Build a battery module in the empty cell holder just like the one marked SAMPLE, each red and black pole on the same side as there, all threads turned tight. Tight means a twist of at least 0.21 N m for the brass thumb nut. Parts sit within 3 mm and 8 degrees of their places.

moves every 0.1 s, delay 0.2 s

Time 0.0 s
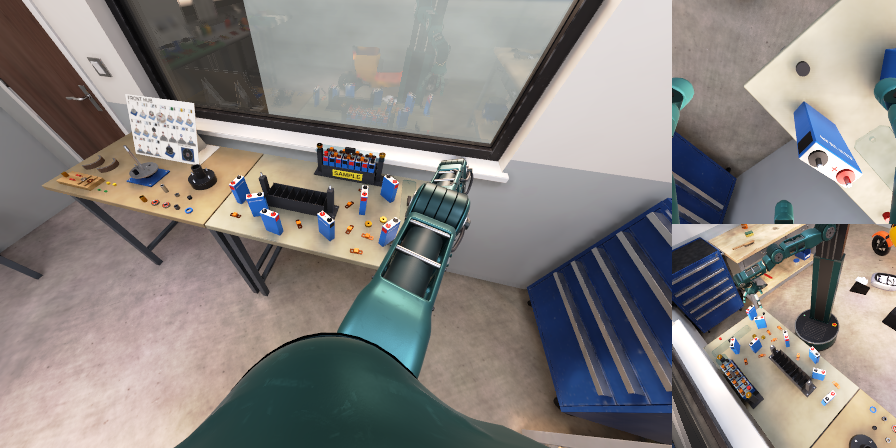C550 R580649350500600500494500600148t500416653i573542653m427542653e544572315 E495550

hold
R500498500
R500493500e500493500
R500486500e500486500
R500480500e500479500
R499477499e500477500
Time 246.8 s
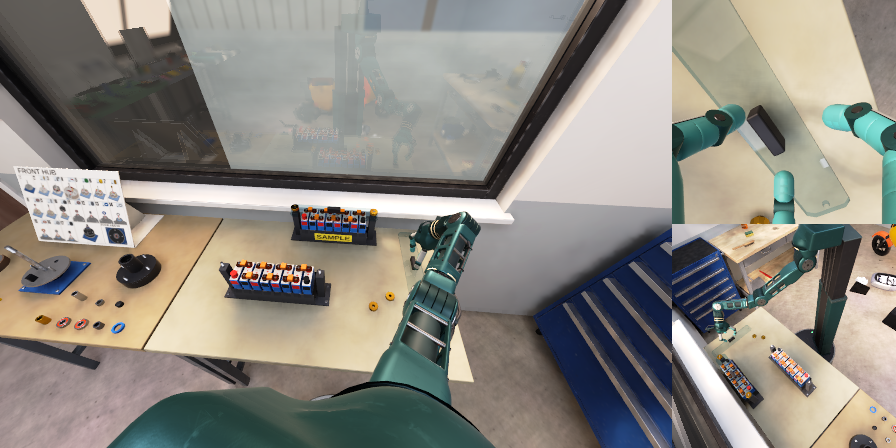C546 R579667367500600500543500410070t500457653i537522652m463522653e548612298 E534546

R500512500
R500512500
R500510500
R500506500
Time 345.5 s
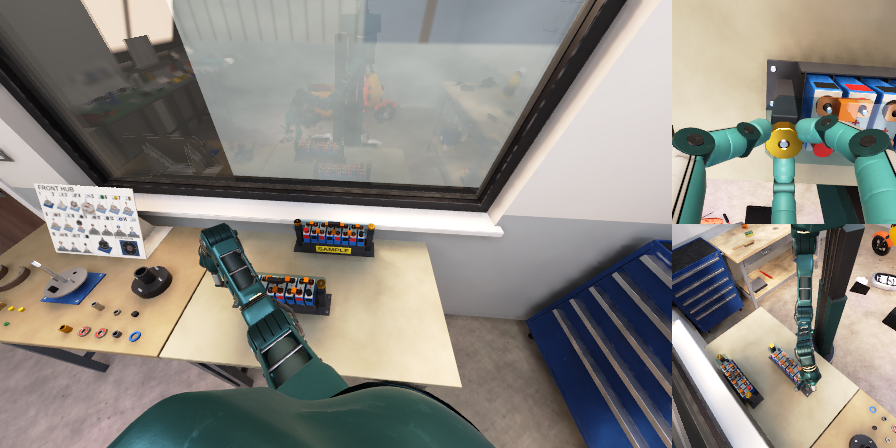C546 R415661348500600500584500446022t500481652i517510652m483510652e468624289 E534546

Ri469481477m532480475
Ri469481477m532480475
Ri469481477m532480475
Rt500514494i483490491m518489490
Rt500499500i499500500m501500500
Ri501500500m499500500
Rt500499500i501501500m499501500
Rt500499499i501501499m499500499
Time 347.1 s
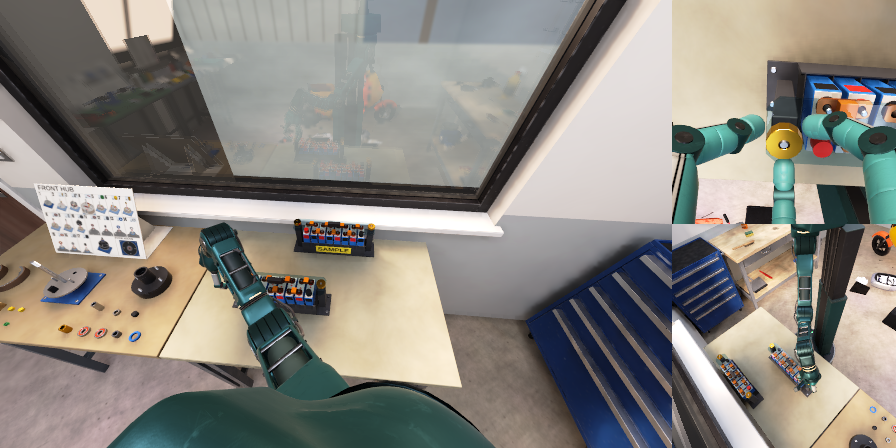C546 R415661348500600500585500448036t500474652i522513652m476514652e468623289 E534546

R500500501500460500500
R500499501500459500500
R500499500500459500500
R500499500499459501500
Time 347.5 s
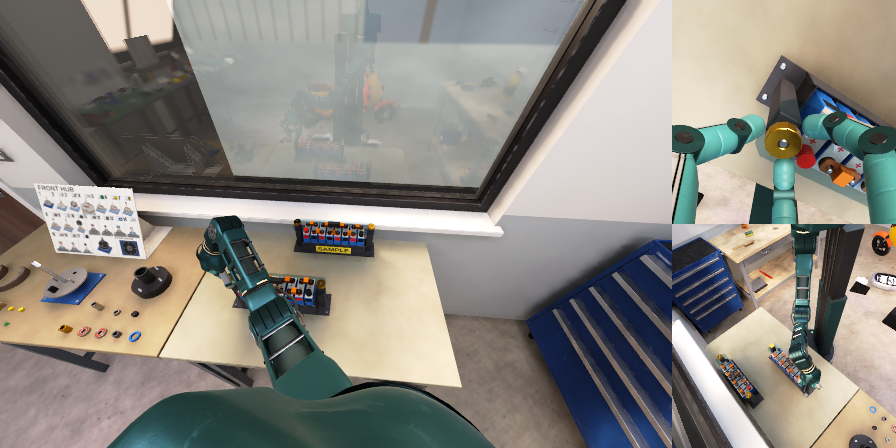C546 R415661348500600500600500500036t500474652i523513652m477513652e469619294 E534546

R500500501499460501500
R500499500500469500500
R500499499500485500500
hold
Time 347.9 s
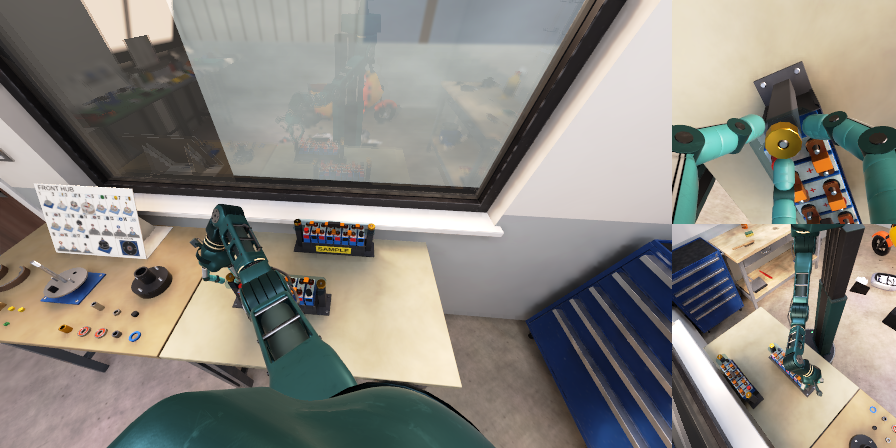C546 R415661348500600500582500557036t500474652i523513652m477513652e466607302 E534546

R501500500
hold
hold
Rt500502500i498499500m502499500
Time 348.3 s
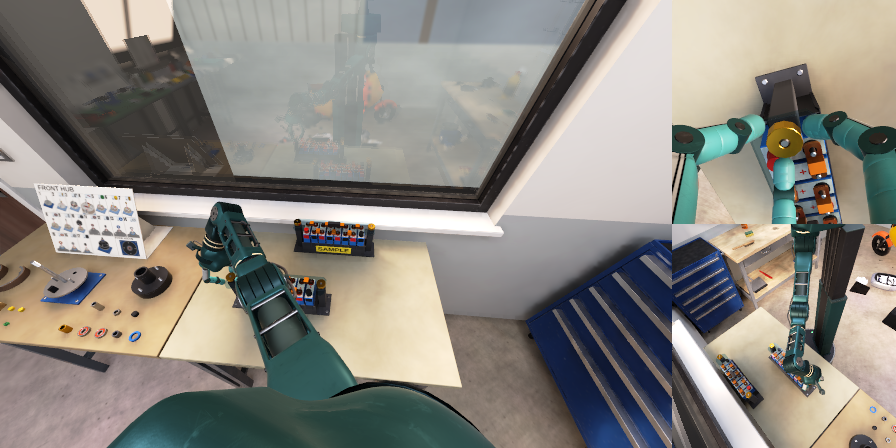C546 R415661348500600500578500563036t500474652i523513652m477513652e465603304 E534546

R500500501500501500500t500507500i493496500m507496500
R500500500500508500500t500504500i498499500m502499500
R500500500501517500500t500507498i490494496m509495496
R501500500500520500500t500515493i481489489m519489489
R501500500500520500500t500515492i480488488m519489489
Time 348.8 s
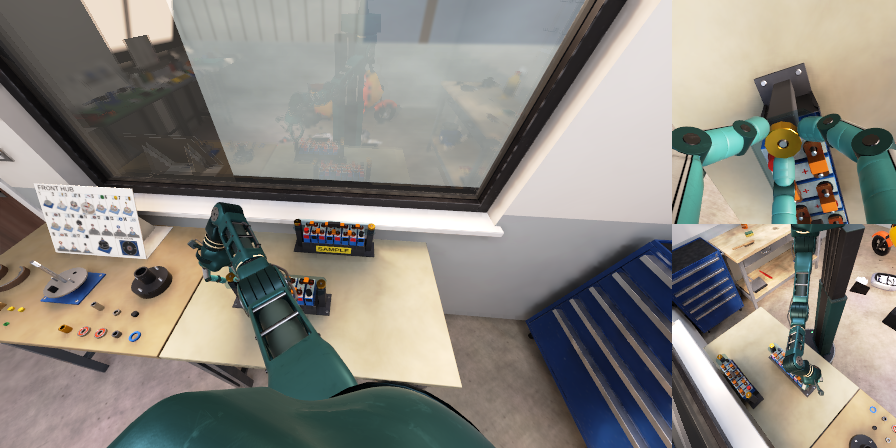C546 R415661348500600500583500556028t500478652i519511652m481511652e465604303 E534546

R500500500500521500500t500515492i480488488m519489489
R500499499500521500500t500518491i478487486m521488487
R499499499500520500500t500520490i476486484m524486485
R499499500501520500500t500523487i473484481m526485482
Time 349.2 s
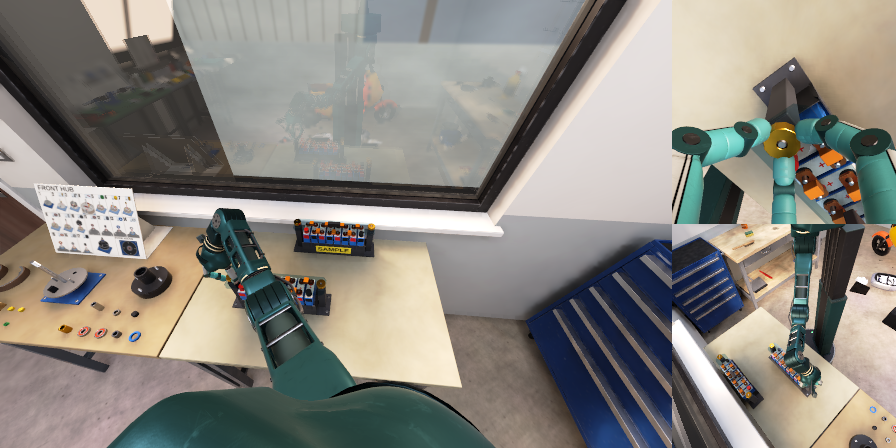C546 R415661348500600500596500527022t500479651i516509651m484510651e467612299 E534546

R499499500501521500500t500524486i472483479m527484480
R499499500500521500500i472484480m527484481
R499499500500521500500
R499499500501521500500
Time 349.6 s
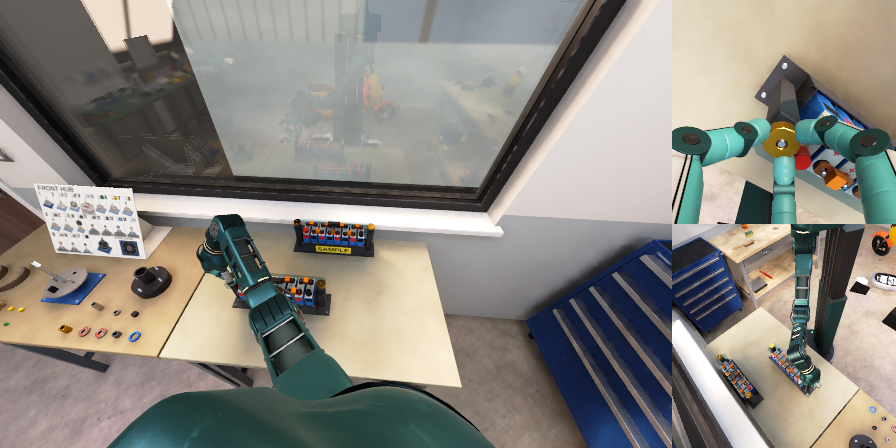C546 R415661348500600500600500497021t500479651i516509651m484509650e469618295 E534546

R498499501501521500500
R498499501500522500500
R498499501500522500500i474484481m526484481
R498499501501520500500
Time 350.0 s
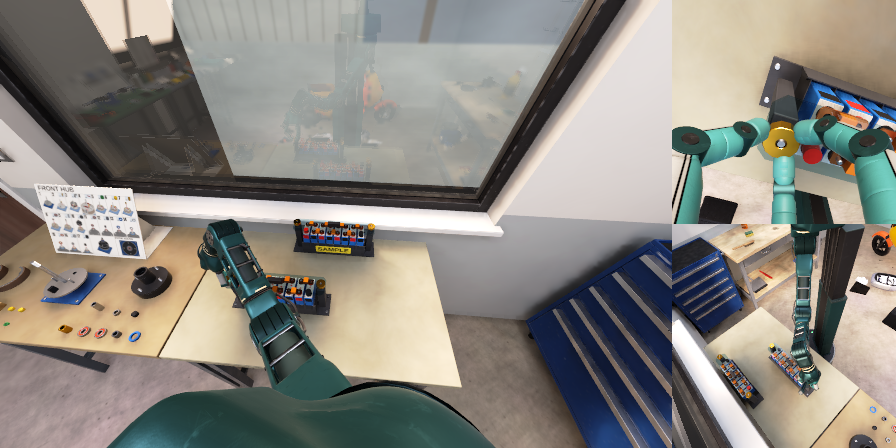C546 R415661348500600500594500467021t500479651i515509650m484509650e469622292 E534546

R498499502501513500500
R499499502t500525486i473483480m526484481
Rt500523487i471482479m526484481
R501499502500502500500i471481479m526484482
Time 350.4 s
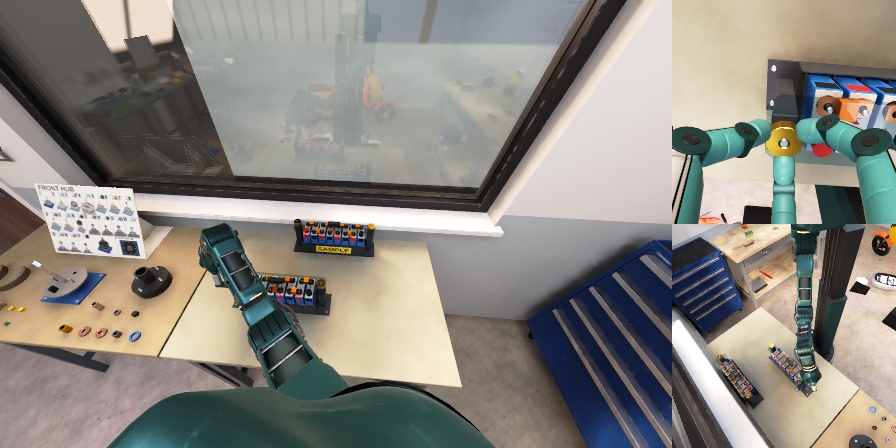C546 R415661348500600500585500447022t500480650i517510651m484509650e469624289 E534546

Ri471481479m526484482
Ri471481479m526484482
Ri471481479m526484482
Ri471481479m526484481
Rt500517491i477485486m520487487
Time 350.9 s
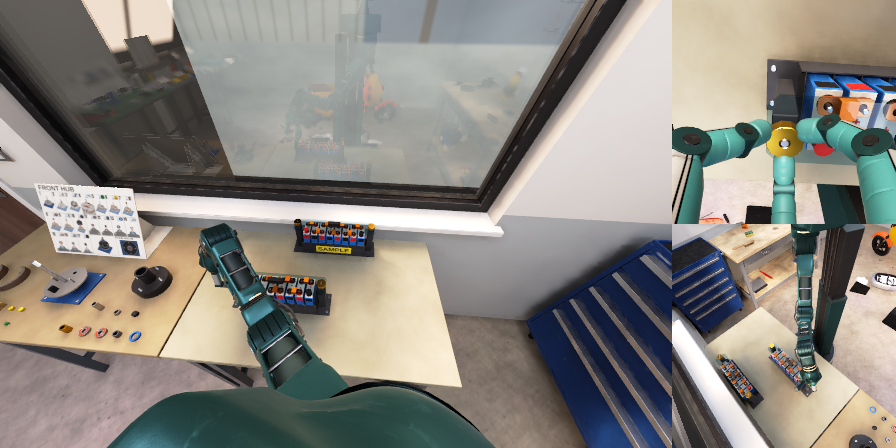C546 R415661348500600500584500446022t500480650i517510651m484509650e468623289 E534546

Rt500506497i492495496m507495496
Rt500499500i500500501m499500500
Rt500499500i501500500
Rt500498500i501501500m499500500
hold
R501500500500497500500
R501500500500482500500m501499499
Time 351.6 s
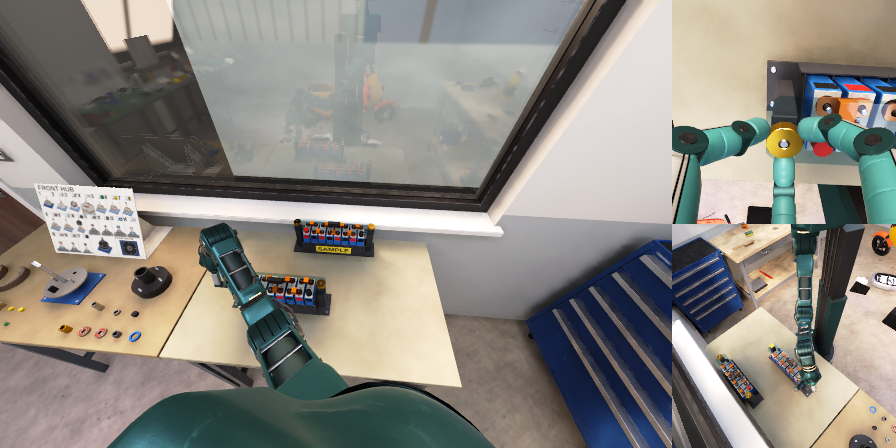C546 R415661348500600500584500446027t500478651i519511652m481511651e468623289 E534546

R501500500500467499500
R501500501500460500500
R500500501500459500500t500501500m502499499
R500500500499459500500
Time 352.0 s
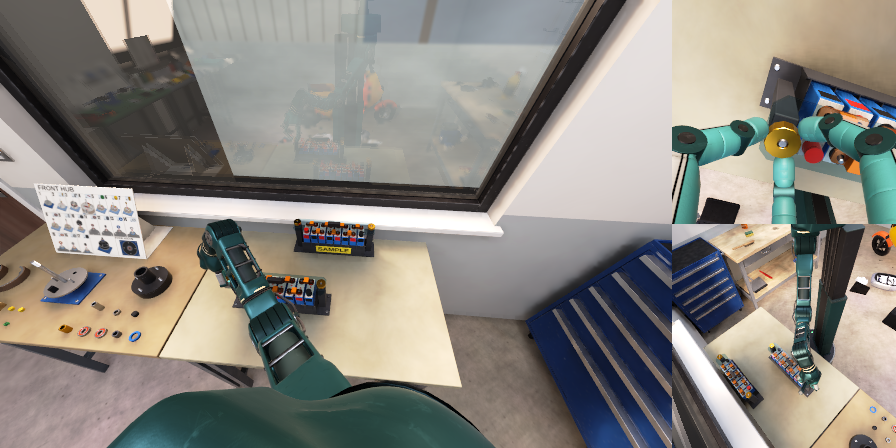C546 R415661348501600500595500469028t500477651i519511651m481511651e469622292 E534546

R500500499499459500500
R500500500500459501500
R500499501500462501500m502499499
R500499500499476500500
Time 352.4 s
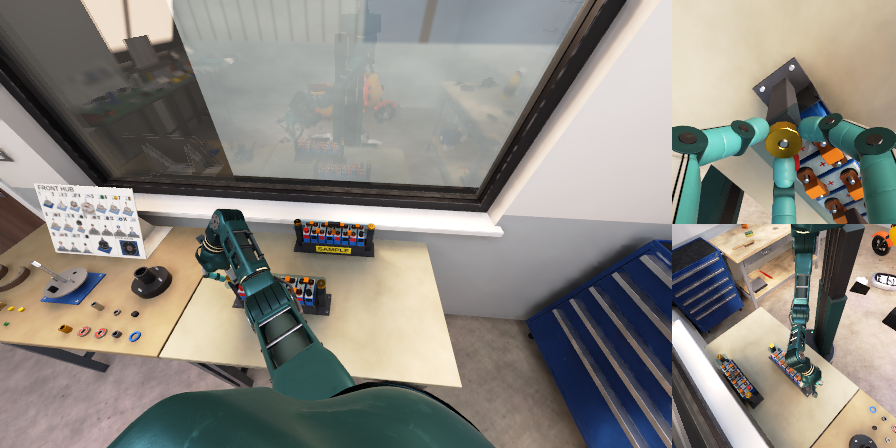C546 R415661348500600500592499538027t500478651i519511651m481511650e468613299 E534546

hold
hold
hold
Rt500499501i499500501m497502502
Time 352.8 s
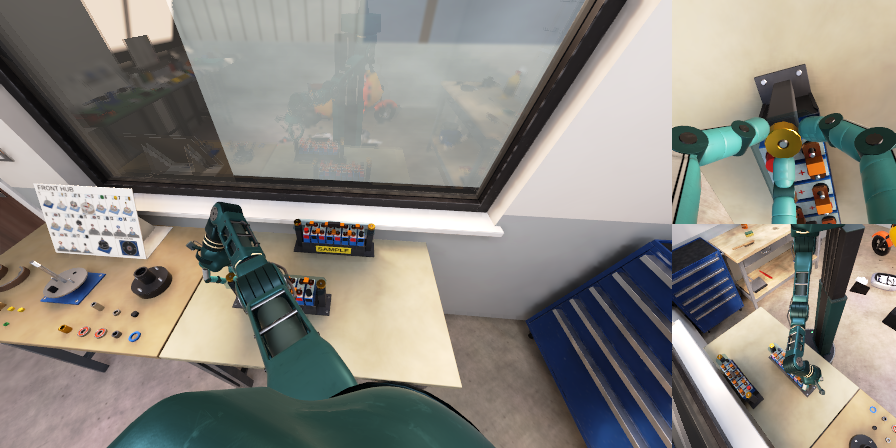C546 R415661348500600500578500563027t500478651i519511652m482511650e465603304 E534546

R501500500500501500500t500502501i501501501m496502502
R501500500500509500500
R500500500500517500500t500503501
R500500500500520500500t500508496i488493494m511493495
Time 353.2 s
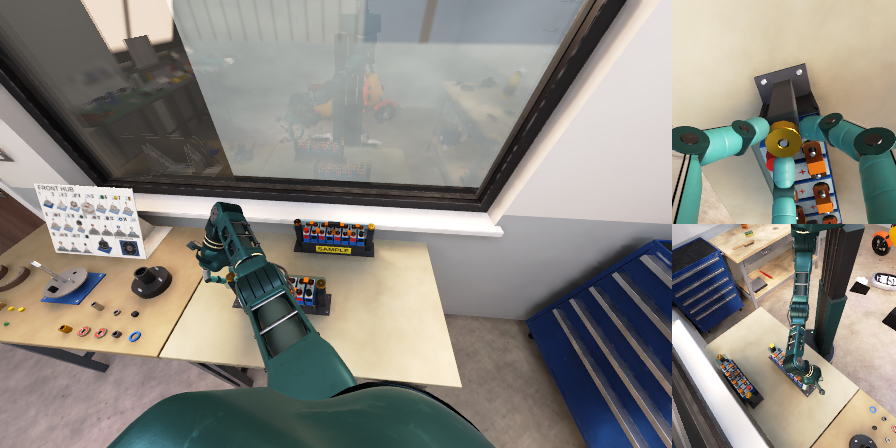C546 R415661348500600500579500561030t500478652i520512652m479512652e465603304 E534546

R501500500500520500500t500517491i475486486m524486487
R501500500500520500500t500525485i468481477m531482478
R500499500500520500500t500524486i470483479m528484481
R500499501501521500500
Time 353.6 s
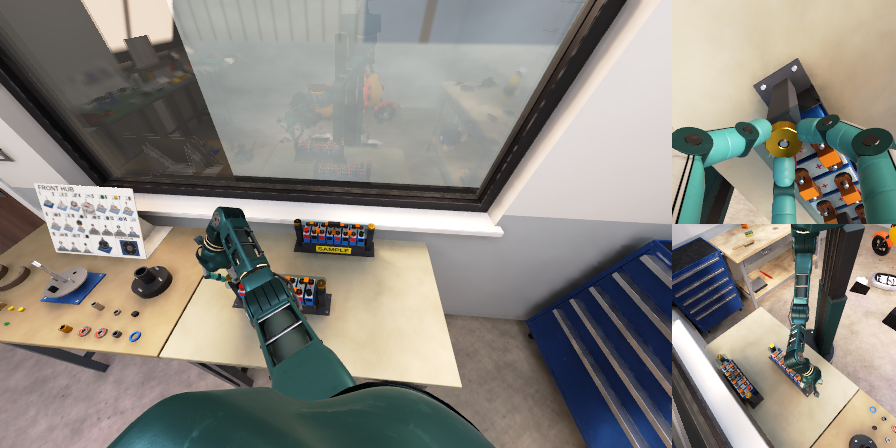C546 R415661348500600500594500535023t500480651i517510651m483510650e467611300 E534546

R501499501501521500500m526485482
R502499501500521500500i470482478
R502499502500522500500t500522488i469481478m525485483
R502499501500522500500i469481477m526485482
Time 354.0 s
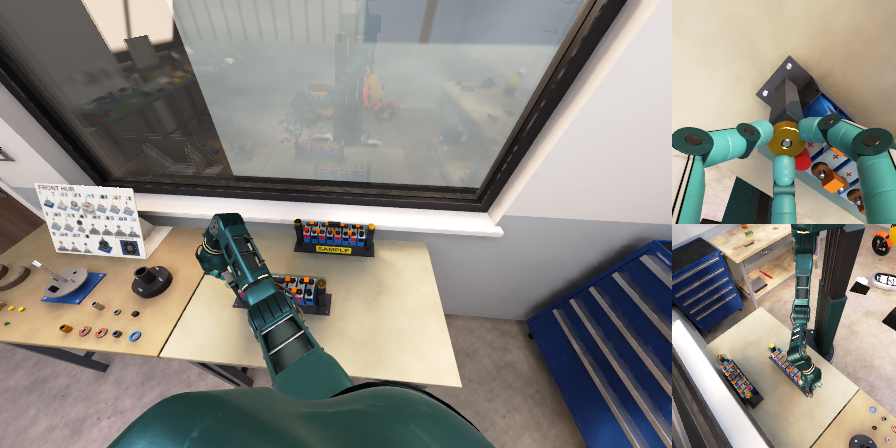C546 R415661348500600500600500506022t500482651i518510651m484509650e469617296 E534546

R502499498500522500500t500521488i472483479m529483480
R501500497500522500500
R501500497500522500500
R499500498501521500500i474484481
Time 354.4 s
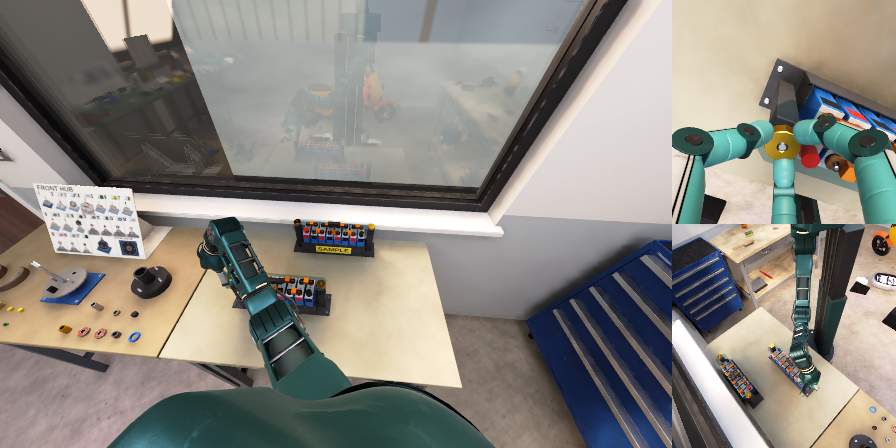C546 R415661348500600500597500474022t500481651i515509651m481511651e469621292 E534546

R498500500500520499500i475484481m526484481
R498500501500513500500
R499500501500506500500i474483481m526484481
Rt500524487i472482480m525483482
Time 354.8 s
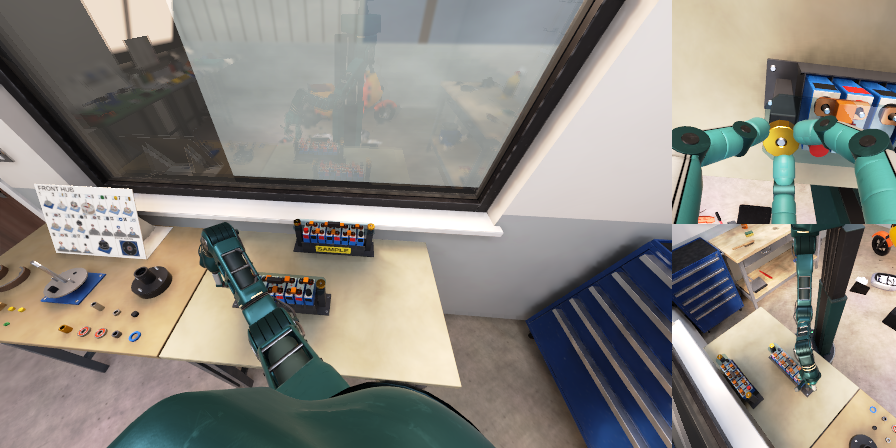C546 R415661348500600500586500449022t500479651i516509650m484509650e468623290 E534546

Ri471481479m525484482
Ri471481479m525483482
Ri472481479m525483482
Ri472481479m525483482
Ri472481479m525483482
Rt500518491i478485486m520487488
Rt500506497i492494496m507495496
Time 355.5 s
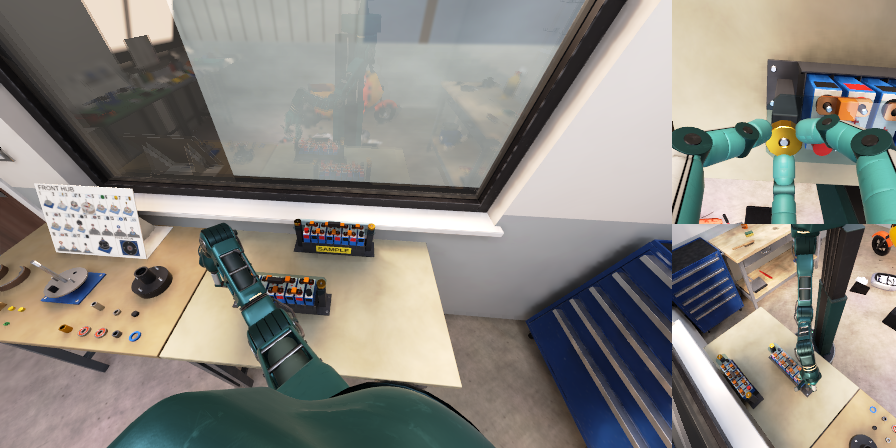C546 R415660348500600500585500447023t500479651i517510651m483510650e469624289 E534546

Rt500499500i500500501m499500500
Rt500499500i501500500
Rt500499500i501501500m499501500
R500501501t500499499i501501499
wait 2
R500500500500497500500
R501500500500483500500m501500499
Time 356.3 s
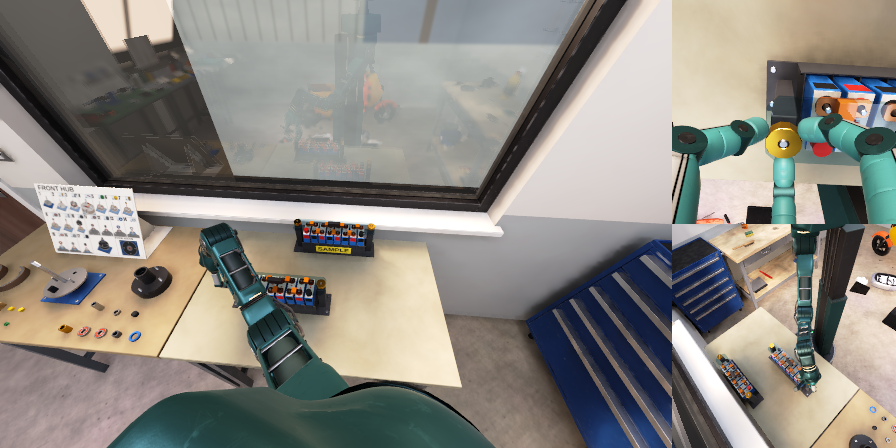C546 R415661348500600500584500446028t500477651i519511651m481511651e468623289 E534546

R501500500500467500500
R500500500500460500500
R500499500500459500500
R500500501500459500500
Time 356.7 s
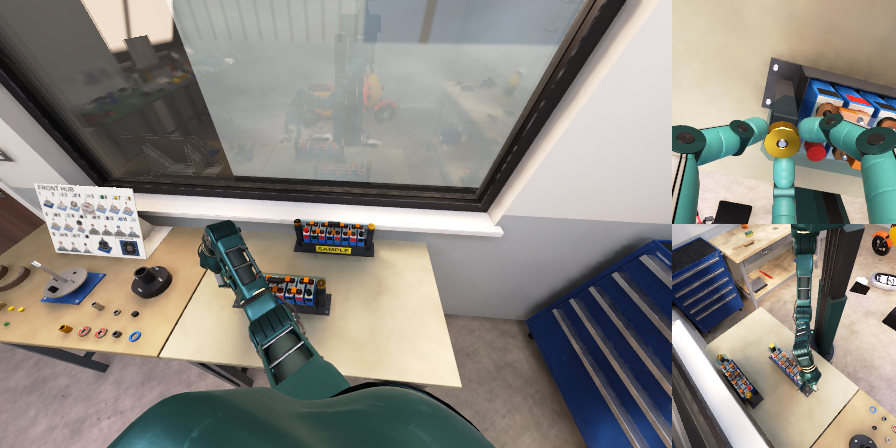C546 R415661348500600500595500469028t500477651i519511651m481511650e469622292 E534546

R500500500500459500500
R500499500500460500500t500501500
R500499500499462501500
R500499500499476501500
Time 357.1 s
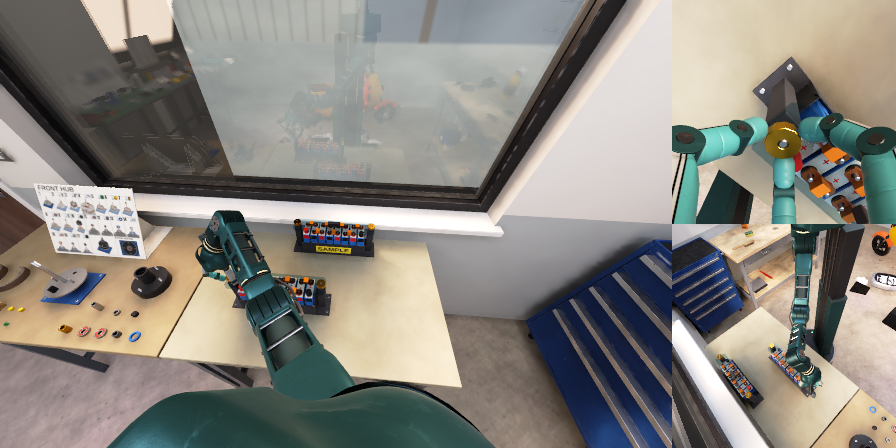C546 R415661348501600501595499531028t500477651i519511651m481511650e468613299 E534546

hold
hold
hold
Rt500502502i498499502m501500503
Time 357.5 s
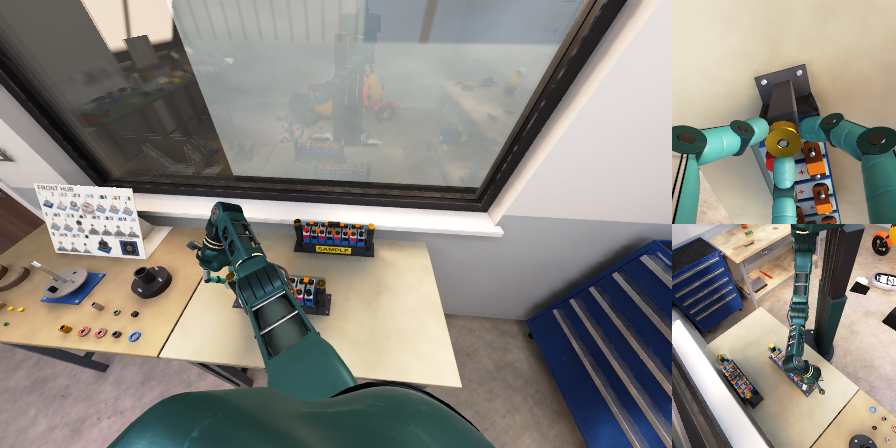C546 R415661348500600500578500563028t500477651i520511651m481511650e465603304 E534546

R500500500500502499500t500507502i503502502m505497503
R500501500500509499500t500503499i493496497m505497498
R500501500501515500500t500508495i486492492m512493492
R501500500501514500500t500509493i484491491m514492490
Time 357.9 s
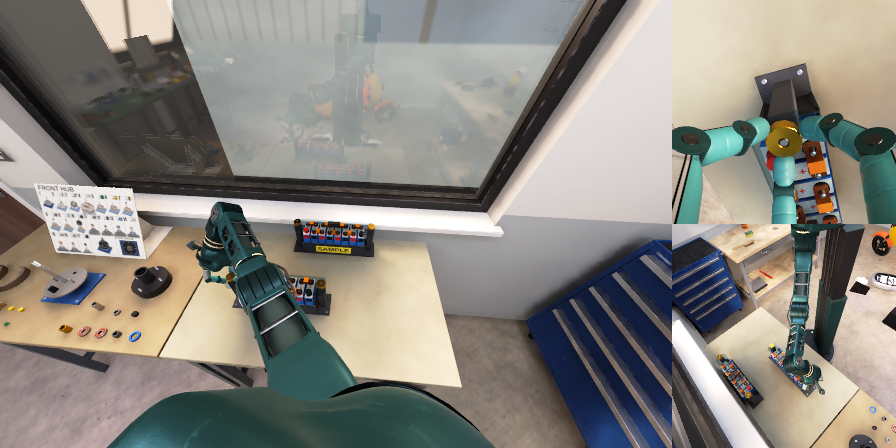C546 R415661348500600500578500562027t500479653i520512653m482511653e465603304 E534546

R500499500500510500500t500512493i484491491m516491490
R499499500500507500500t500515492i482490490m517490489
R499498500500507500500t500518491i480488488m520488487
R499498500500507501500t500520489i477487486m523486484
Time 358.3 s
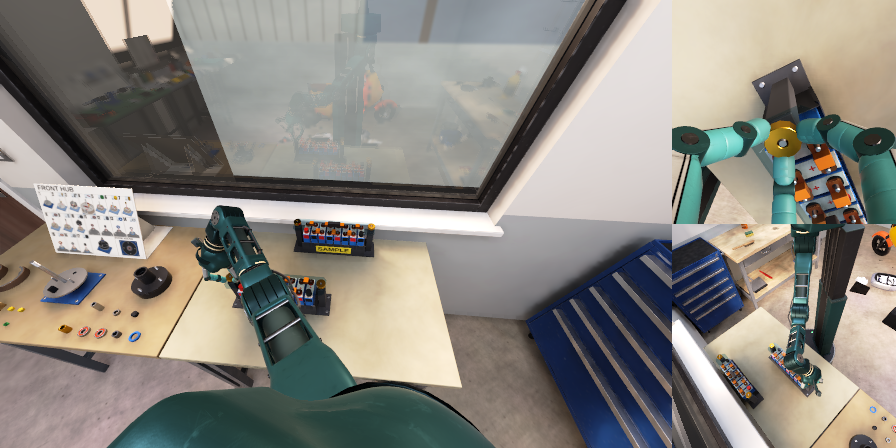C546 R415661348501600500589499546023t500479651i517510650m484509650e466609301 E534546

R499498500500508501500t500522487i475485483m525484481
R499498500500514500500m525484481
R499498500501519500500m525484482
R499498500501521500500m525484482
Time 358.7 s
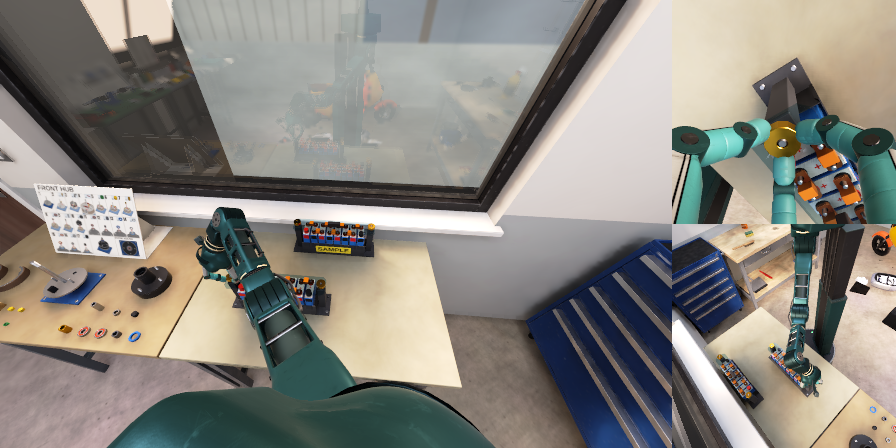C546 R415661348500600500593500537022t500479650i516509650m484509650e467611300 E534546

R500498501500522500500t500521489i474484483m524484482
R501499501500522500500i473484481m524484482
R502499502501521500500i472483481m524484483
R502499501500516500500m525484482
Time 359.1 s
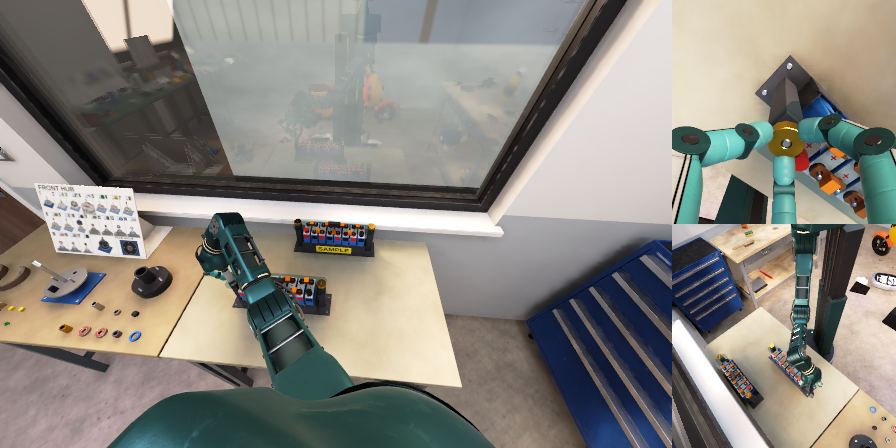C546 R415661348500600500599500513022t500481649i518510650m484509650e469617296 E534546

R502499499500511500500i475485482m527482480
R501500498500508500500t500519490i476485483m528482480
R501500498500507500500m528482480
R501499498500508500500m527482481
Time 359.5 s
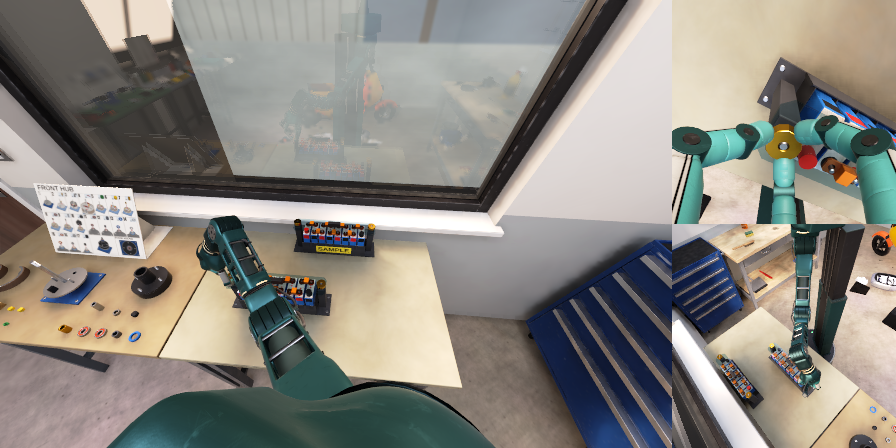C546 R415661348500600500599500486022t500482649i516509650m482511651e469620293 E534546

R501500498500508500500m527482480
R501500498500508500500m528481479
R500499499500498500500t499520489m527481480
Rt499521488i476487484m526482481
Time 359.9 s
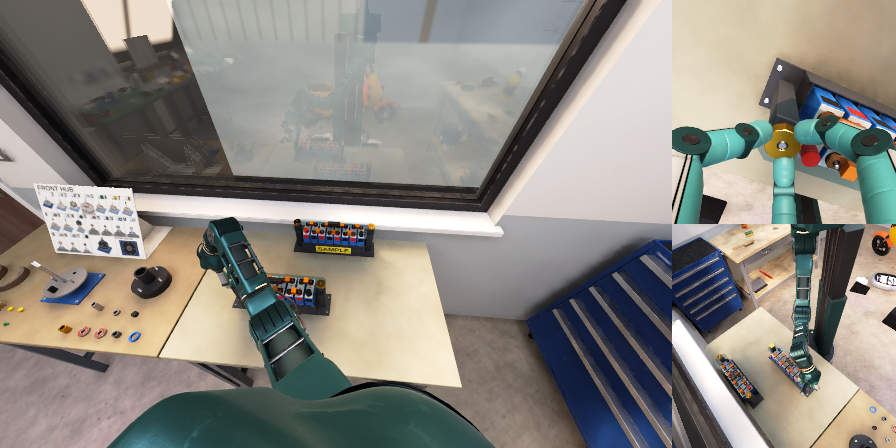C546 R415661348500600500597500477022t500481650i516509650m482510651e469621292 E534546

Rt499522488m525482482
Rt499522488m525482481
Rt499522488m525481481
R499500500500502500500t499522488m525481481
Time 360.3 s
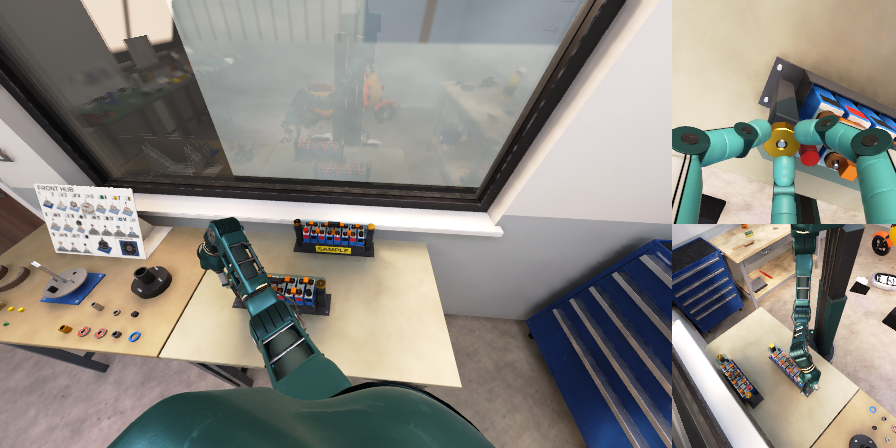C546 R415661348500600500598500478022t500480650i516509650m483510650e469621292 E534546

R498500500500506500500t499522488m525481481
R498500499500509499500t499522487i476487484m525481481
R498500499500511499500t499522487i476487484m525481481
R498500500500511500500t499522487m525481481
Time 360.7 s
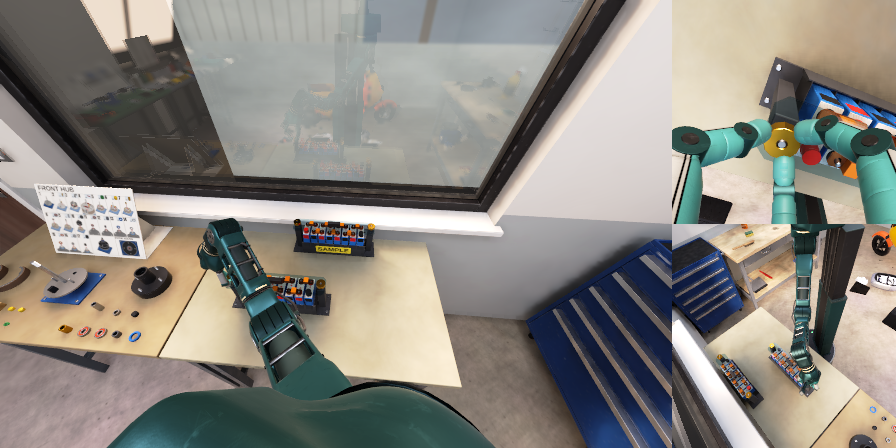C546 R415661348500600500596500473022t500480650i516509650m483510650e469621292 E534546

R498500500500511500500t499522488m525481481
R498500500500511500500t499522488m525481481
R498500501500509500500t499522488i477487485m524481481
R498500501500506500500t499523487m524481481
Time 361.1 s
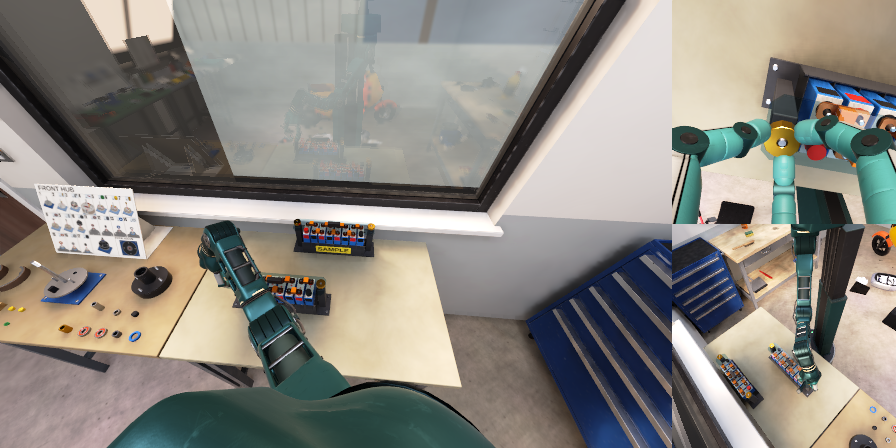C546 R415661348500600500592500460022t500479650i516509650m484509650e468622291 E534546

R499500501500505500500t499522487i476486484m524480481
R500500501500505500500t499521488m524481481
R500500501500505500500t499520488i474485483m524481481
R501500501500505500500t499520489m524481482
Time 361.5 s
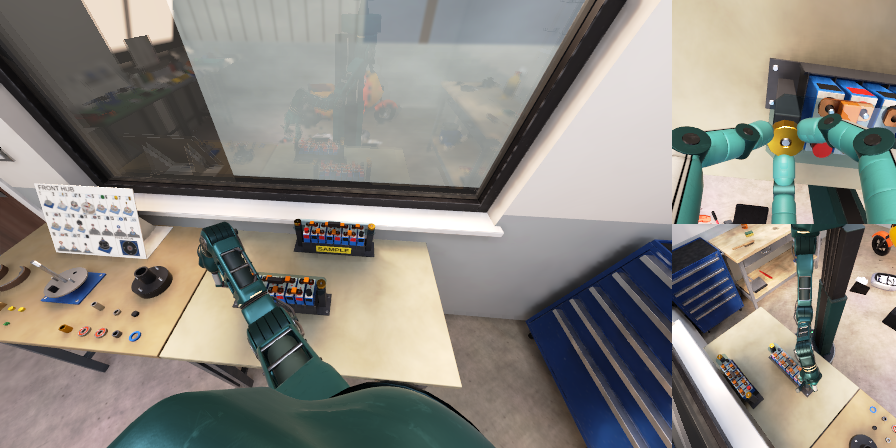C546 R415661348500600500588500452022t500482649i518510651m484509650e468623290 E534546

R501500501500508500500t499520489m524481482
R501500501501509500500t499520489i473485483m523481482
R501500501500506500500t499520488m523481482
Rt499520489i472485482m523482482
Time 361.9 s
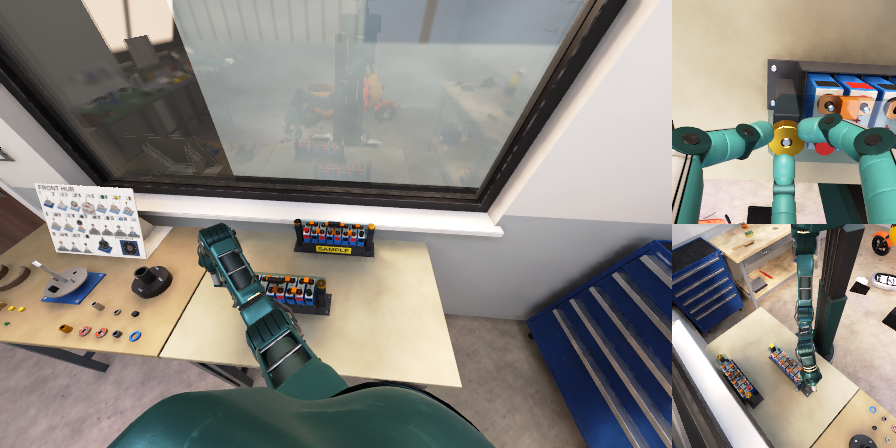C546 R415661348500600500583500444021t500482649i519511651m485509649e468623289 E534546

Rt499519489m523482482
Rt499519489m523482482
Rt499519489m523482483
Rt499519489m523482483
Rt499519489m523482483
Rt499519489m523482483
Rt499519489i472484481m523482482
Rt499519489m523482483
Rt499519489m523482483
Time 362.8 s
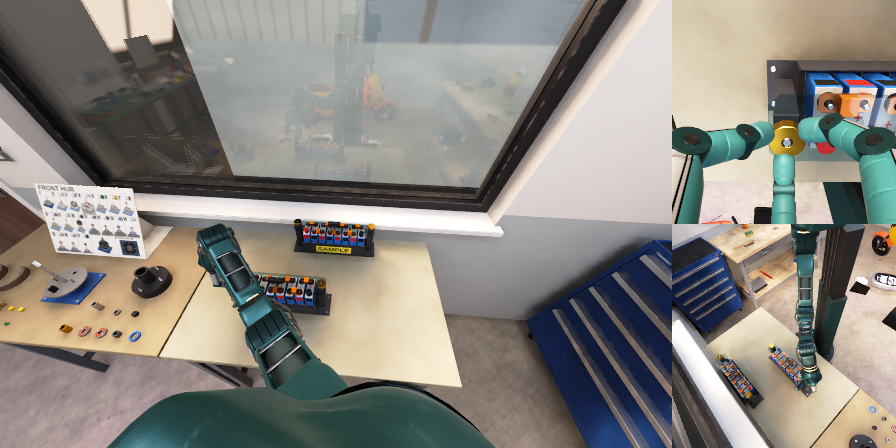C546 R415661348500600500581500442021t500482649i519511651m485509649e468623289 E534546

Rt499519489m523482483
Rt499513493i480489489m516488490
Rt500503499i495497498m504497498
R502500501500496500500t500499500i501500500m499500500
R502500501500480500500t500499500
R502501501500464500500
R502501501500458500500
R501500501500457500500
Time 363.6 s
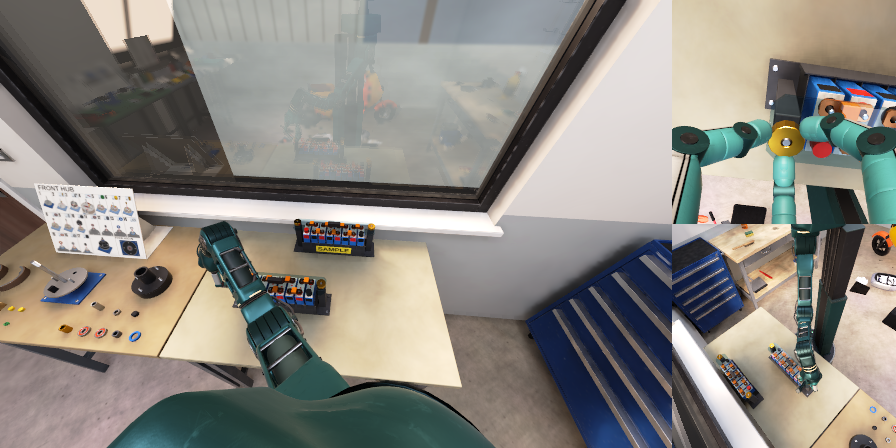C546 R415661348501600500592499460026t500480650i520512651m482510650e468623290 E534546

R500500500499457500500t500501499
R500500500499456501500
R501499501499456501500t500502499m503498499
R501499501499462501500t500502499m504498498
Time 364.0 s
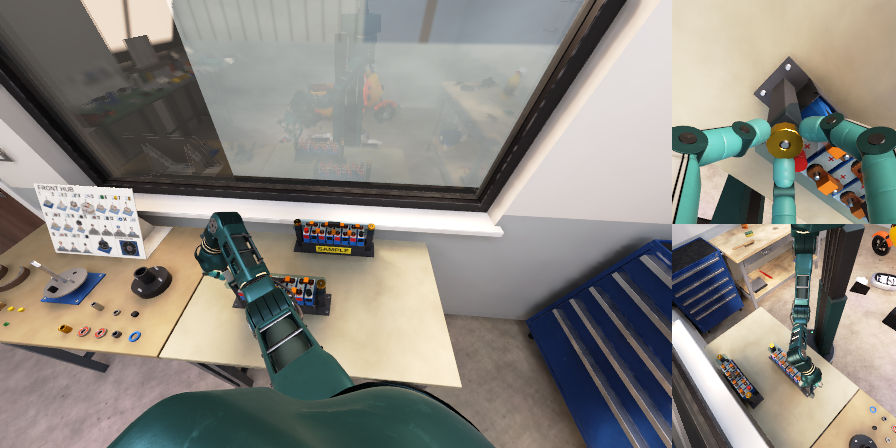C546 R415661348501600500597499523027t500479650i520511651m481511651e468615297 E534546

R500499500499478501500
Rm504497498
R500499500500499500500m505497498
hold
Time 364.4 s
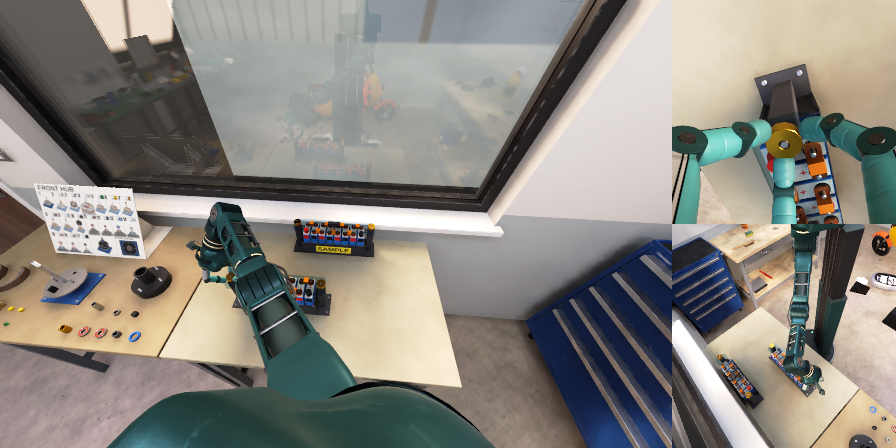C546 R415661348500600500578500563026t500480649i520511651m482511650e465603304 E534546

Rt500494503i500500502m497502502
Ri500500501m498501502
R501500501500503500500t500505498i488493494m511494495
R501500500500510500500t500519492i476486486m524486486
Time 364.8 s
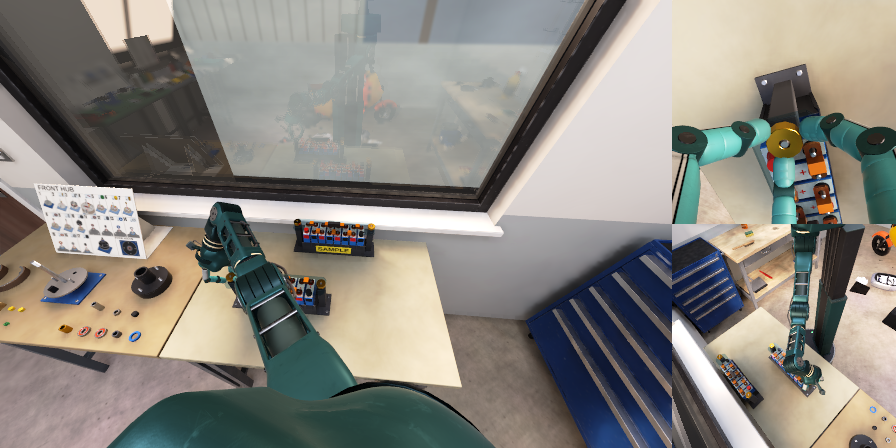C546 R415661348500600500578500563027t500479650i520512651m481511651e464603304 E534546

R501500499500517500500t500526487i470483479m531482478
R500499499500520500500t500520490i475485483m527485482
R499499499500521500500t500522488i473485481m528484480
R498499499501521500500
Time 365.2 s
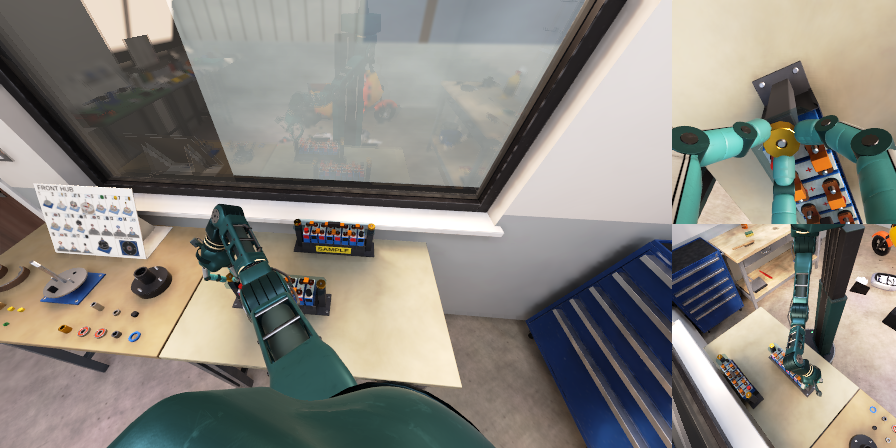C546 R415661348500600500588500548021t500479650i515509650m484509650e466607302 E534546

R498500499501521500500t500524487
R498500499500522500500i475485482m527484481
R498500500500522500500
R499500501500522500500t500522488i472483481m526485481
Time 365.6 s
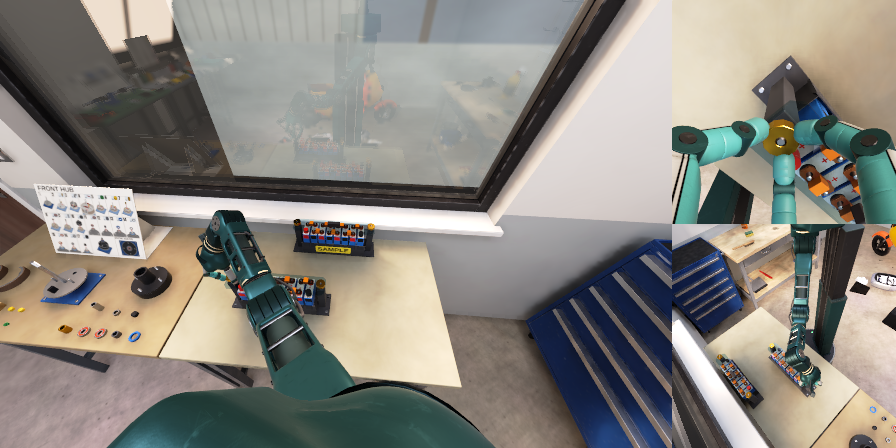C546 R415661348500600500598500520022t500478651i516509650m484509650e468614298 E534546

R500500502500522500500
R501500501500522500500i470482479m527484481
R501500499500522500500t500519489i472484480m530483479
R500500497500522500500
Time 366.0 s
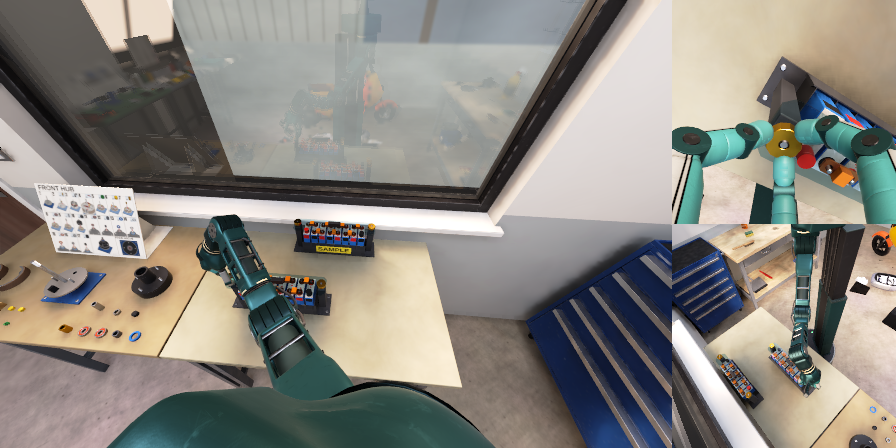C546 R415661349500600500599500488021t500482649i516509650m482510651e469619294 E534546

R500500497501522500500i474485482
R498501499501522500500
R497501501500519500500t500524488i476486483m527484480
R497501502500511500500
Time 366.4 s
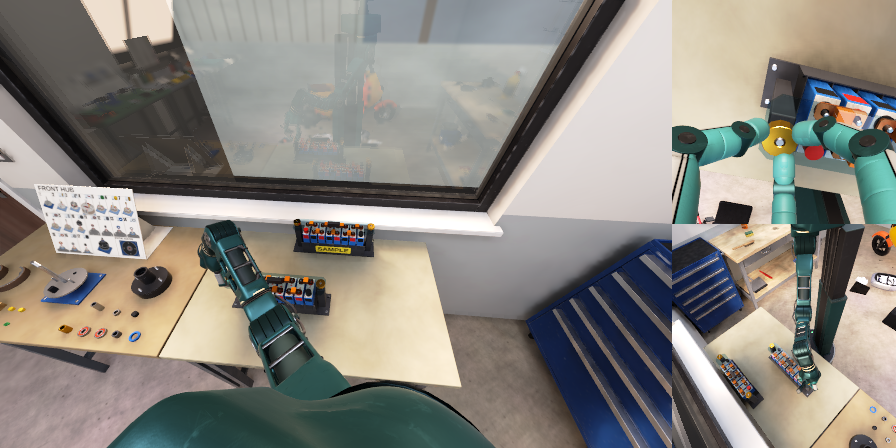C546 R415660348500600500591500458021t500478650i514508650m485509650e468622291 E534546

hold
hold
hold
hold
R499501501500500500500
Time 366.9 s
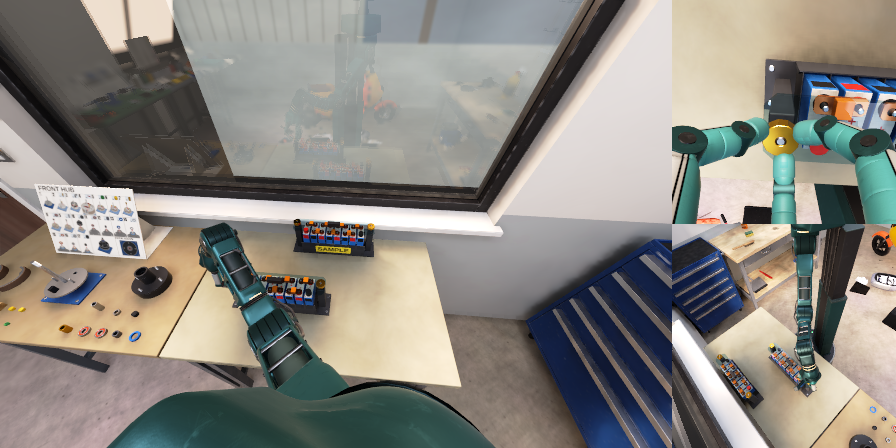C546 R415660348500600500585500447022t500478651i515509650m484509650e468623290 E534546

hold
hold
hold
R499500500500500500500
Rt500525487i475484482m526483481
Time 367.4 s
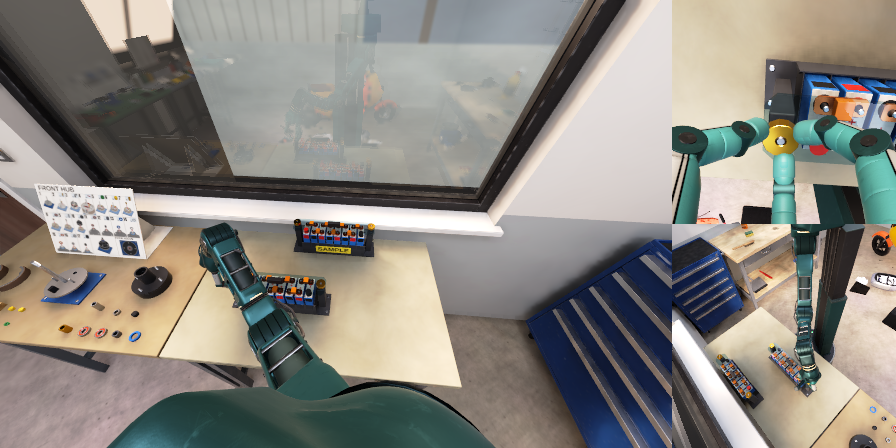C546 R415660348500600500586500448022t500478651i515509650m484509650e468624289 E534546

Ri475484482m526483481
Ri475484482m526483480
R500500500500500500500i475484482m526483480
Ri476484483m526483481
Ri476484483m526483481
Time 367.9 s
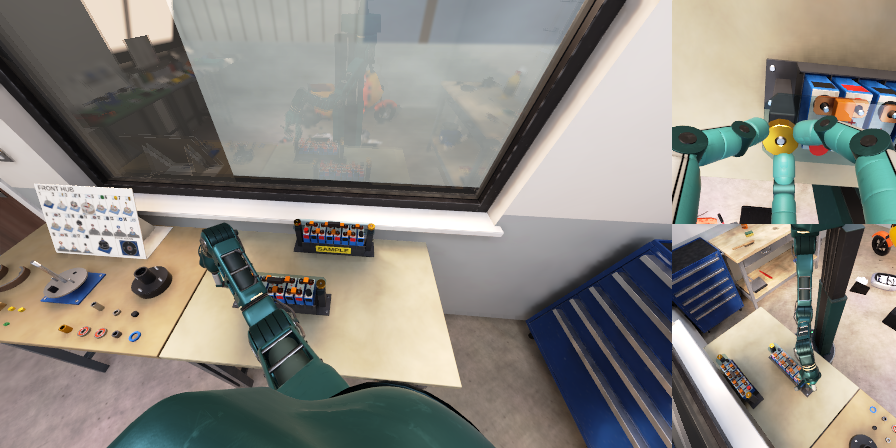C546 R415660348500600500586500449022t500478651i515509650m484509650e469624289 E534546

Ri476484483m526483481
Rt500524488i477485484m525483482
Rt500512495i488492494m513491493
Rt500499500i499500500m500500501
Ri501500500m499500500
Rt500499500i501501500m499501500
Rm500500499
hold
